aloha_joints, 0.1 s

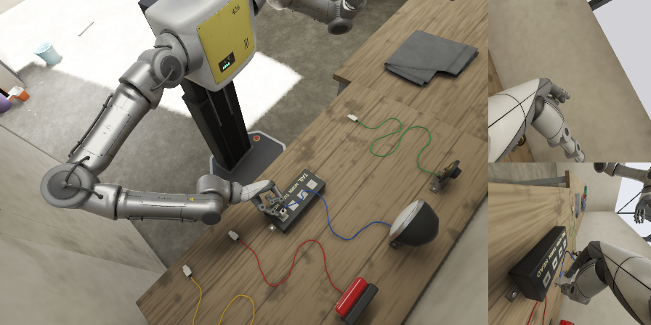R joints 20 87 -48 120 -132 3 142, 512 -302 946, 80 -3 -61, 9 99 6, 5, tips 16 35 133, 17 65 135, 7 49 67, -11 47 60. L joints 26 41 18 135 -140 66 -60, 578 232 1348, 63 -76 16, -78 -62 12, 104, tips 9 10 133, 25 -112 135, 6 -113 135, -11 -113 131. Torso joints 785. Camera 697 -497 1728, -43 29 -86, 77 62 -17
[0.460, 0.722, 0.318, 2.361, -2.435, 1.153, -1.050, 1.00, 0.009, 0.010, 0.133, 0.025, -0.112, 0.135, 0.006, -0.113, 0.135, -0.011, -0.113, 0.131, 0.342, 1.512, -0.837, 2.093, -2.298, 0.049, 2.480, 0.05, 0.016, 0.035, 0.133, 0.017, 0.065, 0.135, 0.007, 0.049, 0.067, -0.011, 0.047, 0.060, 0.785]

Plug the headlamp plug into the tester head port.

[0.460, 0.722, 0.318, 2.362, -2.435, 1.154, -1.049, 1.00, 0.009, 0.010, 0.133, 0.025, -0.112, 0.135, 0.006, -0.113, 0.135, -0.011, -0.113, 0.131, 0.336, 1.507, -0.834, 2.088, -2.298, 0.051, 2.474, 0.00, 0.020, 0.072, 0.115, 0.025, 0.026, 0.114, 0.007, 0.049, 0.067, -0.011, 0.047, 0.060, 0.785]
